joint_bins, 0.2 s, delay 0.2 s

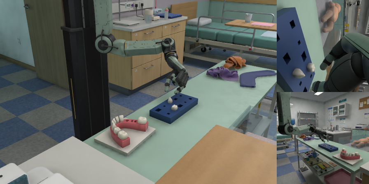R joints -35 -7 103 -58 -78 16, 499 46 99, 11 -74 -67, 99 10 5, 17, tips 20 31 149, 20 82 150, 8 52 89, -13 49 80. Torso joints 755. Camera 1185 -882 605, -64 65 -41, 71 70 0

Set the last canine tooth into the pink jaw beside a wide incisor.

128 128 128 128 128 128 38 128 128 128 128 128 128 128 128 128 128 128 128 128
